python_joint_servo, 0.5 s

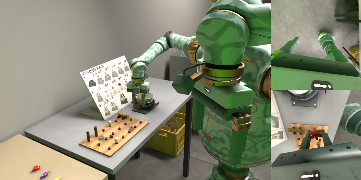R joints 73 95 -88 127 -126 86 132, 300 -425 104, 0 0 -100, -84 54 0, 37. L joints -3 132 18 105 164 -102 55, 390 372 401, 0 0 -100, 0 -100 0, 110. Torso joints 366. Base. Camera 639 707 670, -25 -89 -38, -96 29 -4
right.servo_j([1.274, 1.658, -1.542, 2.224, -2.206, 1.494, 2.305])
right.gripper.move(0.037)
left.servo_j([-0.056, 2.311, 0.318, 1.829, 2.858, -1.784, 0.961])
left.gripper.move(0.110)
torso.move(0.366)
base.move(0.000, 0.000, 0.000)

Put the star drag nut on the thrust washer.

right.servo_j([1.368, 1.902, -1.534, 2.189, -2.092, 1.560, 1.612])
right.gripper.move(0.024)
left.servo_j([-0.054, 2.313, 0.319, 1.827, 2.861, -1.788, 0.962])
torso.move(0.364)
